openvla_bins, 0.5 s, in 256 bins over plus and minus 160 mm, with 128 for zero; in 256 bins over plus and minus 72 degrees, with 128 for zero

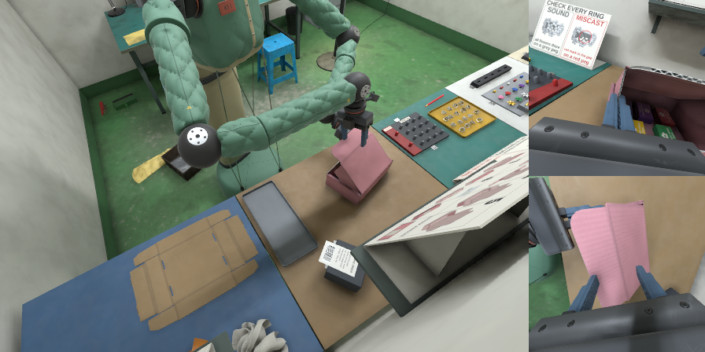R 328 -134 921, 23 68 70, 67 41 -62, 66. L 420 -142 1037, 71 63 -31, -70 61 -36, 2. Base. Camera 905, -9 -57 -81

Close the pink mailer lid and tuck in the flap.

131 146 153 128 128 128 153 128 128 128 128 128 128 0 128 128 128
